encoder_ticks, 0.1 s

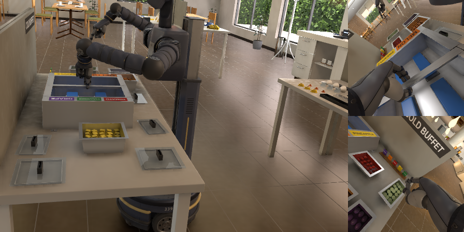R joints 87 100 -57 130 100 -78 17, 371 -369 220, -1 0 -100, 96 26 0, 0, tips 32 78 94, 29 110 122, 5 40 64, -10 37 59, -22 37 54. L joints 80 68 -73 103 119 -78 -57, 460 263 110, 0 0 -100, 1 100 0, 21, tips 15 -28 124, 23 -64 125, 6 -64 125, -11 -43 56, -22 -42 51. Torso joints 595. Base. Camera 503 1902 576, -26 -90 -34, -96 25 9
3043,3188,1398,3522,3183,1166,2247,0,32,78,94,29,110,122,5,40,64,-10,37,59,-22,37,54,2964,2821,1217,3221,3400,1164,1399,21,15,-28,124,23,-64,125,6,-64,125,-11,-43,56,-22,-42,51,595,0,0,2048

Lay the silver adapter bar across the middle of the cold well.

3043,3188,1398,3522,3184,1166,2246,0,32,78,94,29,110,122,5,40,64,-10,37,59,-22,37,54,2982,2817,1229,3218,3409,1141,1416,45,15,-14,124,23,-80,125,6,-80,125,-11,-42,59,-22,-41,54,595,0,0,2048
